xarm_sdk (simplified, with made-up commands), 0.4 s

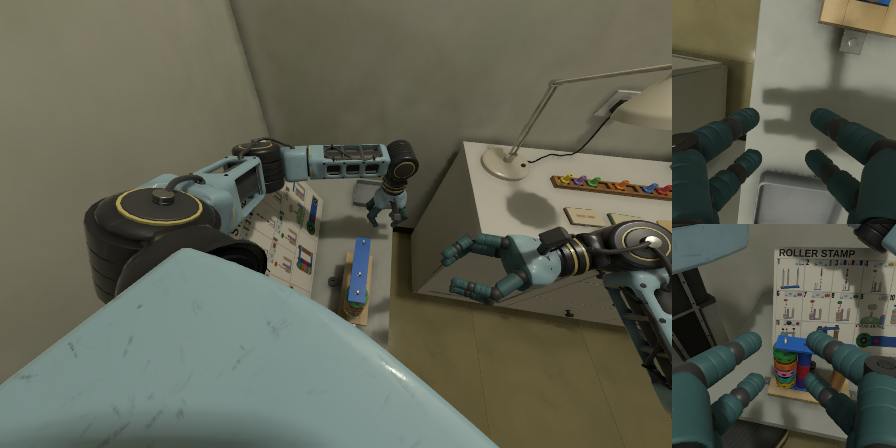R 336 -26 289, -62 71 -34, 75 66 0, 32, tips 19 -24 131, 19 24 131, -19 24 131, -19 -24 131. L 488 169 80, -4 -4 -100, -63 77 -1, 36, tips 19 27 131, 19 -26 130, -19 -26 130, -19 25 131. Base. Head 39 58. Camera 107 44 652, 41 34 -85, 63 -77 0
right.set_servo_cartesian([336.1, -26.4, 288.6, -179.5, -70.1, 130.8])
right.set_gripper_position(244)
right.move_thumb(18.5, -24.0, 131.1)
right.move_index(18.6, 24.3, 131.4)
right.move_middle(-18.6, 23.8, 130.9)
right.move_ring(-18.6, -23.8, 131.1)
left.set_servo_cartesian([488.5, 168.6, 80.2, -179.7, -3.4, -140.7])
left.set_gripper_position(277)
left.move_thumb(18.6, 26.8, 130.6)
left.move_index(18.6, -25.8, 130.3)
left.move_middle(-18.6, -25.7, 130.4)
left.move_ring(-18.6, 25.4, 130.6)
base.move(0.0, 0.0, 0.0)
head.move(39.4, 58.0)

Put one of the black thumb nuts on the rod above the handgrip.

right.set_servo_cartesian([336.6, -25.8, 288.2, -179.4, -70.0, 130.7])
right.set_gripper_position(248)
right.move_thumb(18.5, -24.5, 131.0)
right.move_index(18.6, 24.4, 131.4)
right.move_middle(-18.6, 23.7, 131.1)
right.move_ring(-18.6, -23.6, 130.5)
left.set_servo_cartesian([511.2, 253.3, 113.4, -180.1, -9.9, -122.8])
left.set_gripper_position(299)
left.move_thumb(18.6, 27.9, 131.5)
left.move_index(18.6, -27.9, 131.4)
left.move_middle(-18.6, -27.7, 131.5)
left.move_ring(-18.6, 28.4, 131.5)
base.move(0.1, -0.1, 0.0)
head.move(39.3, 58.0)
